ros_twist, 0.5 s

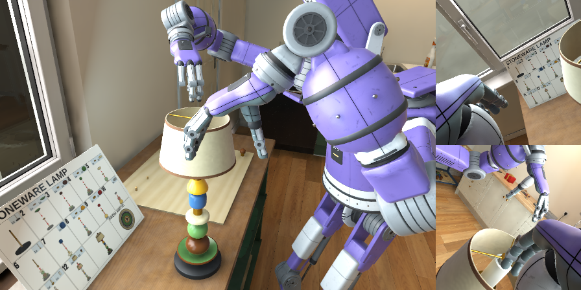R 467 -74 486, 1 19 -98, 10 98 19, 39, tips 15 20 124, 24 74 125, 6 74 125, -10 40 65. L 493 230 482, 0 0 -100, -91 42 0, 96, tips 15 12 123, 21 -106 124, 4 -106 125, -13 -107 122. Base. Camera 675 669 722, -31 -84 -44, -94 34 3

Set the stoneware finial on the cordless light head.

right_twist: {linear: {x: -0.096, y: -0.123, z: -0.039}, angular: {x: -0.05, y: 0.01, z: -0.05}}
right_gripper: {position: 0.040}
right_thumb: {thumb_x: 0.000, thumb_y: 0.000, thumb_z: 0.000}
right_index: {index_x: 0.000, index_y: 0.000, index_z: 0.000}
right_middle: {middle_x: 0.000, middle_y: 0.000, middle_z: 0.000}
right_ring: {ring_x: 0.000, ring_y: 0.000, ring_z: 0.000}
left_twist: {linear: {x: 0.000, y: 0.000, z: 0.000}, angular: {x: 0.00, y: 0.00, z: 0.00}}
left_gripper: {position: 0.096}
left_thumb: {thumb_x: 0.000, thumb_y: 0.000, thumb_z: 0.000}
left_index: {index_x: 0.000, index_y: 0.000, index_z: 0.000}
left_middle: {middle_x: 0.000, middle_y: 0.000, middle_z: 0.000}
left_ring: {ring_x: 0.000, ring_y: 0.000, ring_z: 0.000}
cmd_vel: {linear: {x: 0.000, y: 0.000}, angular: {z: 0.000}}
